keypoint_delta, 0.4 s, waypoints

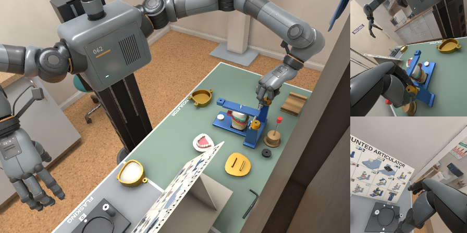R -358 456 250, 0 100 1, 49 1 -87, 96, tips 17 -13 122, 29 106 123, 6 107 125, -18 107 121. L 250 624 600, -2 100 -6, 92 4 40, 16, tips 17 -29 124, 25 -61 124, 6 -63 125, -14 -43 56. Base. Camera 766, -10 75 66, 99 14 0

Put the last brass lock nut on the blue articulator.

R501500500t500500500 L506501495480500489505501528t500484495i500508498m500511495r500501501 B500500500
